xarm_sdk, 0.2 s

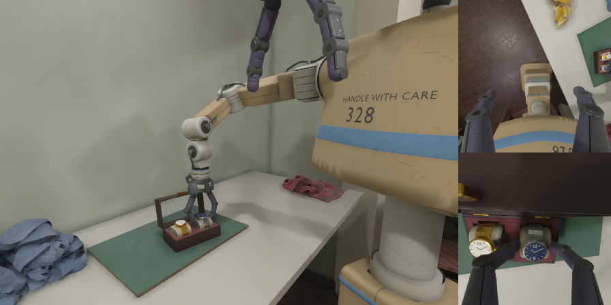R 292 -473 63, 0 1 -100, -98 -22 0, 44, tips 0 -30 146, 0 31 146. L 346 16 466, 0 0 -100, 0 -100 0, 126, tips 0 75 146, 0 -74 147. Base. Camera 532 256 428, -42 -89 -18, -90 43 0
right.set_servo_cartesian([291.6, -472.9, 62.9, 180.0, 0.7, -77.2])
right.set_gripper_position(293)
right.move_thumb(0.0, -29.6, 145.7)
right.move_index(0.0, 30.6, 146.4)
left.set_servo_cartesian([346.3, 16.3, 466.1, -179.9, 0.1, 0.0])
left.set_gripper_position(850)
left.move_thumb(0.0, 74.6, 146.0)
left.move_index(0.0, -74.0, 146.6)
base.move(0.0, 0.0, 0.0)

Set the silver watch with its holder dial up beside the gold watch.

right.set_servo_cartesian([291.0, -472.4, 61.9, 180.1, 0.6, -77.2])
right.set_gripper_position(195)
right.move_thumb(0.0, -12.6, 140.7)
right.move_index(0.0, 5.5, 138.3)
left.set_servo_cartesian([346.2, 16.5, 466.1, -180.0, 0.0, 0.0])
base.move(0.0, -0.1, 0.0)
